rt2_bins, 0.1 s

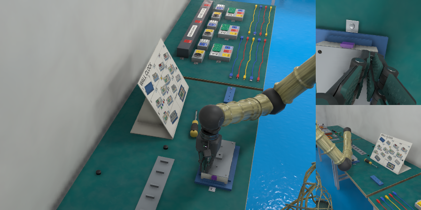R 563 79 63, 0 -2 -100, 98 -22 0, 8. Base. Camera 480 1161 1105, 20 -79 -58, -97 -25 0

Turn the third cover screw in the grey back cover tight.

0 128 128 128 128 128 128 203 128 128 128
